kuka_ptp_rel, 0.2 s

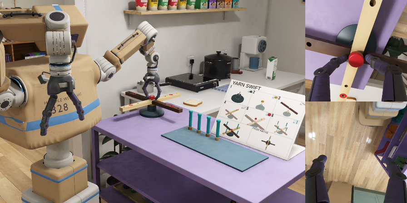R joints 158 21 -138 90 -80 59 48, 373 -288 326, 0 0 -100, 0 100 0, 126, tips 0 -74 146, 0 74 147. L joints 153 48 80 92 46 34 116, 31 700 107, 0 0 -100, -100 -8 0, 39, tips 0 28 146, 0 -28 147. Torso joints 433. Base. Camera 1128 -962 705, -52 80 -30, 83 55 1

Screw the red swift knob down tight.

L: PTP_REL {A1 0.24, A2 0.00, A3 -0.22, A4 -0.06, A5 0.01, A6 0.03, A7 0.11}
L: GRIP(37.6)
L: SET_thumb({thumb_x 0.0, thumb_y -1.8, thumb_z 0.5})
L: SET_index({index_x 0.0, index_y 2.0, index_z 0.1})
